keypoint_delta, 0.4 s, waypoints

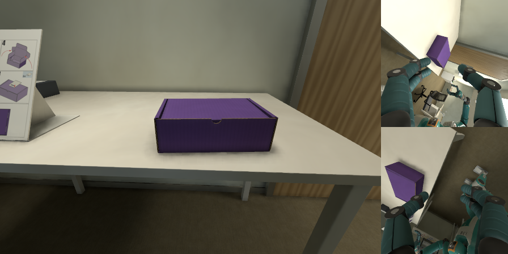R 326 -1 168, -36 92 19, 40 33 -86, 63, tips 0 -40 145, 12 40 147, -12 40 146. L -304 -11 227, 70 40 59, 19 -90 39, 53, tips 0 35 146, 12 -35 147, -12 -35 146. Base. Head 0 24. Camera 201, 0 41 91, 100 0 0

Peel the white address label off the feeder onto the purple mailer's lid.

R500500500t500500500i500500500m500500500 L499500500502496502500505498t500500500i500500500m500500500 B509540501
